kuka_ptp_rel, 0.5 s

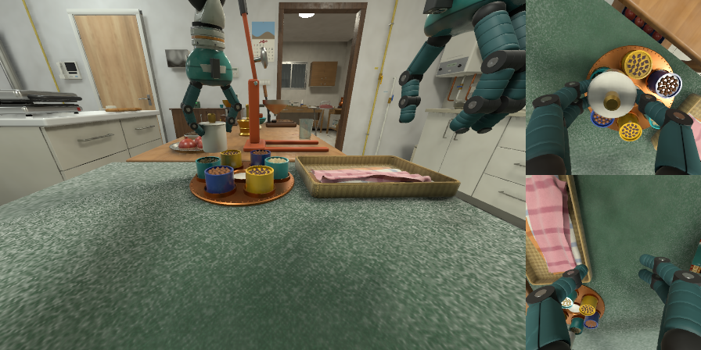R joints 108 81 -67 123 104 -92 -113, 424 -217 167, 0 0 -100, -100 -1 0, 71, tips 0 -45 145, 12 44 146, -12 44 147. L joints 130 48 -103 79 -76 74 -5, 611 113 130, 15 8 -99, 49 -87 1, 49, tips 0 34 145, 12 -33 147, -12 -32 146. Torso joints 397. Base. Head 0 22. Camera 190 0 180, 93 0 -38, 0 -100 0

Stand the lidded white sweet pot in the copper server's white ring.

R: PTP_REL {A1 -0.40, A2 -0.17, A3 -0.26, A4 0.00, A5 -0.29, A6 0.29, A7 0.01}
R: GRIP(71.9)
L: PTP_REL {A1 -0.52, A2 -7.05, A3 0.80, A4 -1.84, A5 -0.35, A6 -0.36, A7 5.31}
L: GRIP(34.1)
SET_torso({t1 2.2})
